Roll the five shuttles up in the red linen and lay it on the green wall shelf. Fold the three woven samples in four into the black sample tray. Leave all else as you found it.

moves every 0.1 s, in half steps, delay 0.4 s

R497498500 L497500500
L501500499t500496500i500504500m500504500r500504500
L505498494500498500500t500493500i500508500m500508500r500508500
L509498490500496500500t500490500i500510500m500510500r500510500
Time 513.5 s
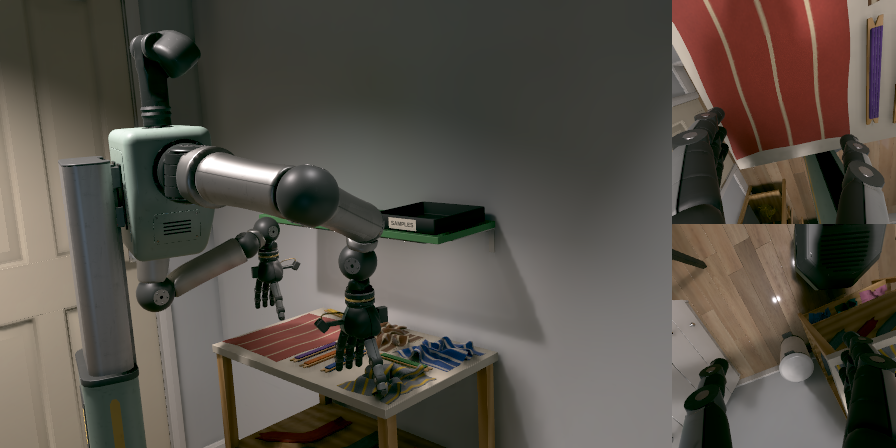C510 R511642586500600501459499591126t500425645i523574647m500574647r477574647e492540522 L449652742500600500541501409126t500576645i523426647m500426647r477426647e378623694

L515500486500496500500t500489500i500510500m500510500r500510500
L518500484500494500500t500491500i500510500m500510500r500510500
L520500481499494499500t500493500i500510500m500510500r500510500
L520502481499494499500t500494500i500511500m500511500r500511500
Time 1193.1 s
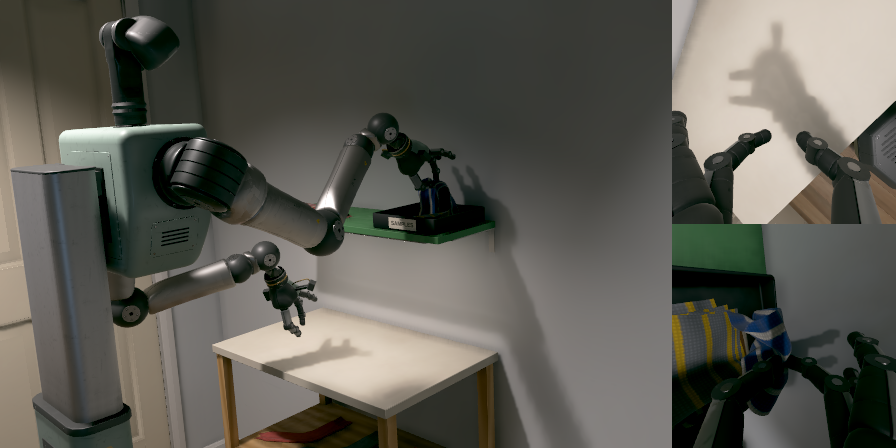C510 R566563703555566551548425545000t500491644i523578645m500508645r477578645e493573615 L470654706529592527477535409028t500523645i523398629m500478646r477397629e372619653

hold
hold
hold
hold
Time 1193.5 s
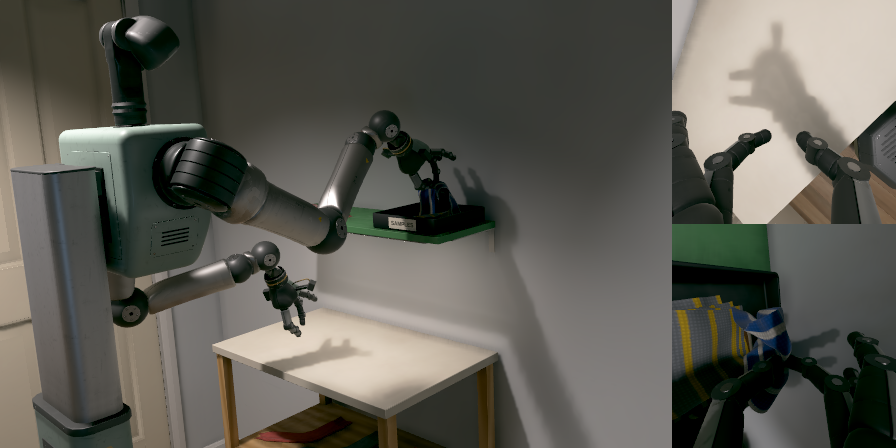C510 R565563702554567550549426546000t500491644i523578645m500508645r477578645e494573615 L470654706529592527477535409028t500523645i523398629m500478646r477397629e372619653

R500498494
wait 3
R496498493499500501500
R493498490497500503500
R488500486495500506500
R485502484493500507500
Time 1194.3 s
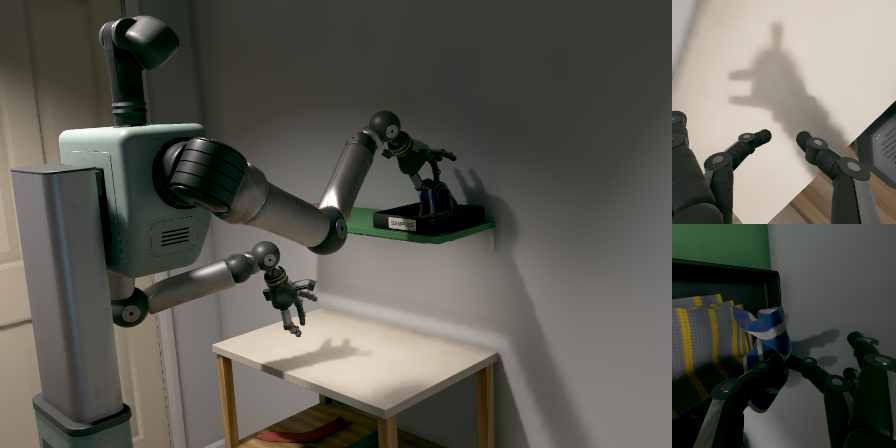C510 R566563702554567550549426546000t500491644i523578645m500508645r477578645e494573615 L470654706529592527477535409028t500523645i523398629m500478646r477397629e372619653

R485502481492500509500
R484502479490500510500
R482504481490500510500
R481504482490502510500
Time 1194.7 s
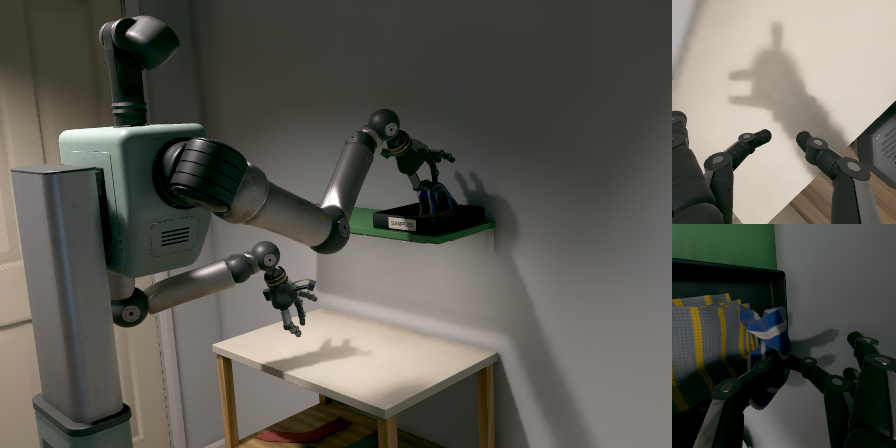C510 R563564699551571548552430549000t500491644i523578645m500508645r477578645e496572614 L470654706529592527477535409028t500523645i523398629m500478646r477397629e372619653

R481506482490500510500
R482506484490500510500
R481506485490500510500
R481508485490500510500
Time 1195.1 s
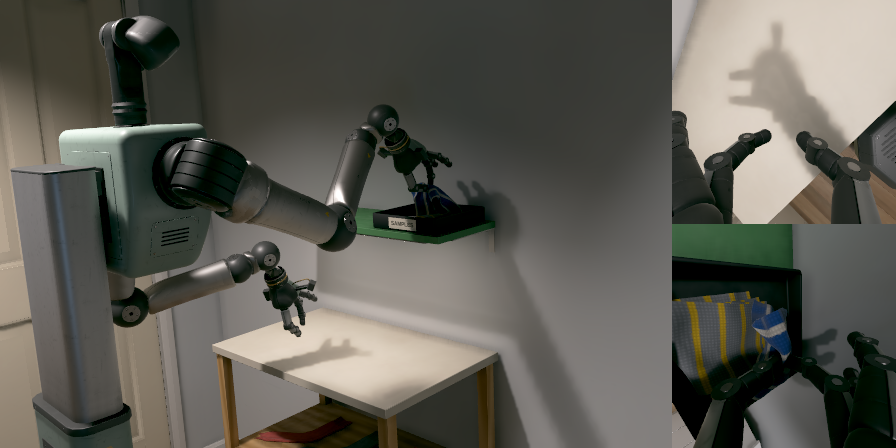C510 R560565696546578543557437553000t500491644i523578645m500508645r477578645e500570612 L470654706529592527477535409028t500523645i523398629m500478646r477397629e372619653

R481510485492500509500
R482508484492500509500e507488501
R485508486492500509500
R487508491493500507500m500473485
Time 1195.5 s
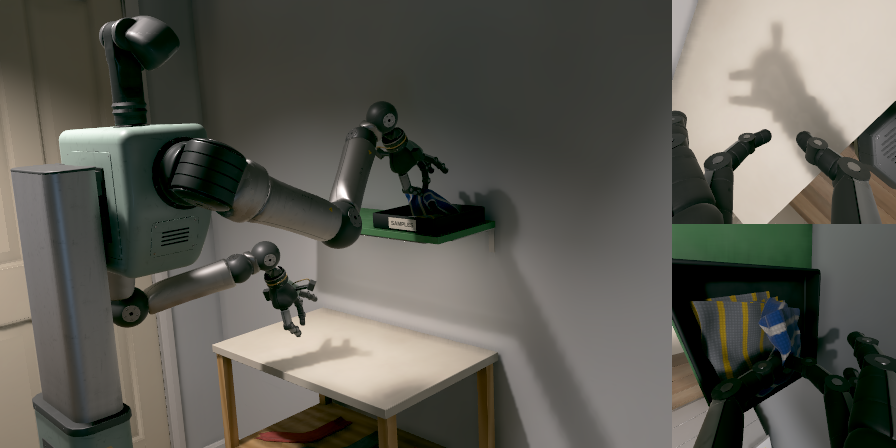C510 R556567693540584537561446558000t500491644i523578645m500508645r477578645e503569611 L470654706529592527477535409028t500523645i523398629m500478646r477397629e372619653

R488504492495500506500
R493502493
R496500496499500501500
hold
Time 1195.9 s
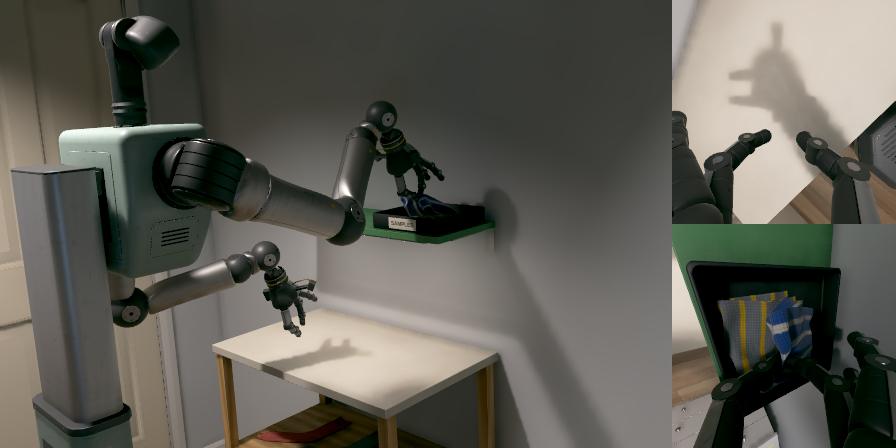C510 R552570690534588532564453561000t500491644i523578645m500508645r477578645e504567610 L470654706529592527477535409028t500523645i523398629m500478646r477397629e372619653

hold
hold
hold
R496502496
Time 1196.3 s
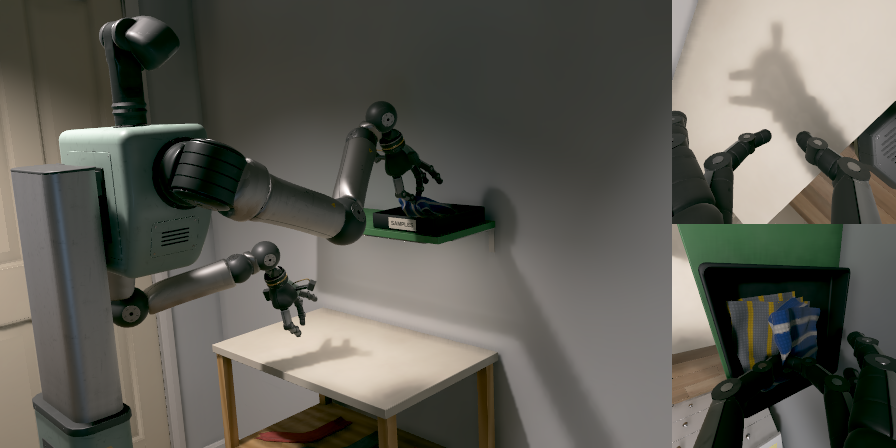C510 R552570690533589530565455561000t500491644i523578645m500508645r477578645e504567610 L470654706529592527477535409028t500523645i523398629m500478646r477397629e372619653

R491508495499500501500
R488510492497500503500
R487508491
R488504492501500499500
R490502493505500494500
R491500495508500491500
